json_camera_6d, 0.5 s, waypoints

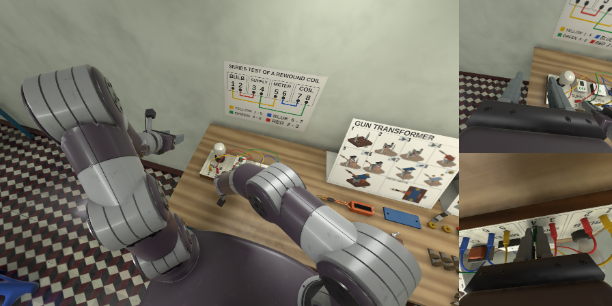R 36 110 833, 22 4 98, -94 -27 22, 11. L -210 -64 732, 25 -22 94, 95 25 -19, 50. Base. Camera 790, 0 -61 -80
{"right": {"position": [0.036, 0.110, 0.833], "rotation": [-0.275, 0.961, 0.017, -0.937, -0.272, 0.221], "gripper": 0.011}, "left": {"position": [-0.210, -0.064, 0.732], "rotation": [0.195, -0.944, -0.268, 0.949, 0.250, -0.191], "gripper": 0.050}, "base": [0.000, 0.000, 0.000]}

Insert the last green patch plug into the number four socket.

{"right": {"position": [0.036, 0.116, 0.841], "rotation": [-0.287, 0.958, 0.016, -0.935, -0.284, 0.211], "gripper": 0.000}, "left": {"position": [-0.210, -0.064, 0.733], "rotation": [0.197, -0.943, -0.268, 0.949, 0.252, -0.192], "gripper": 0.050}, "base": [0.000, 0.000, 0.001]}
